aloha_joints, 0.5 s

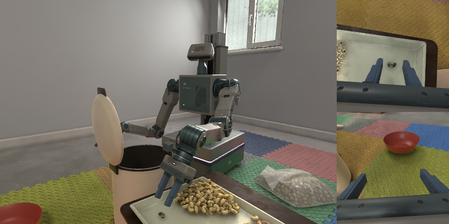R joints 11 17 100 38 -46 -22, 693 -285 281, 88 29 -38, 33 -94 3, 110. L joints 63 19 37 -157 69 -25, 890 447 352, 56 -9 -82, -15 -99 0, 40. Torso joints 123. Camera 1281 846 725, -71 -68 -18, -69 72 0
[1.106, 0.323, 0.640, -2.745, 1.206, -0.435, 0.36, 0.196, 0.292, 1.747, 0.656, -0.797, -0.384, 1.00, 0.123]

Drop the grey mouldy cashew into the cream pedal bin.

[1.111, 0.323, 0.634, -2.746, 1.206, -0.437, 0.36, 0.196, 0.295, 1.751, 0.655, -0.801, -0.379, 1.00, 0.117]
